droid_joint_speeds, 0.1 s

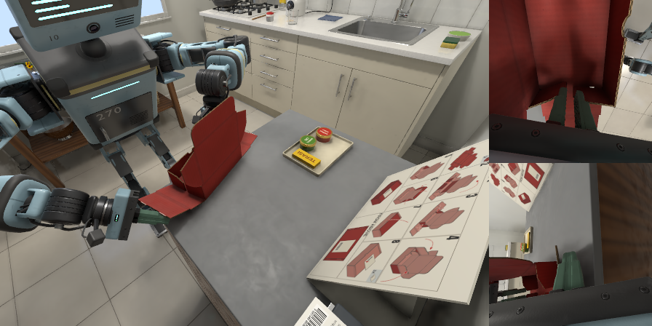R joints 122 46 -99 92 111 -22 34, 666 -125 45, 49 71 -50, 18 -64 -74, 0. L joints 131 36 -91 96 96 -92 -28, 542 167 62, 0 0 -100, -100 -2 0, 14. Torso joints 302. Base. Camera 1047 -163 532, -55 46 -70, 68 73 -5

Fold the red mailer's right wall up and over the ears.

[-0.02, -0.03, 0.11, -0.03, 0.08, -0.11, -0.11, 0.64, 0.00, 0.00, 0.00, 0.00, 0.00, 0.00, 0.00, 0.86, 0.000, 0.000, 0.000, 0.00]
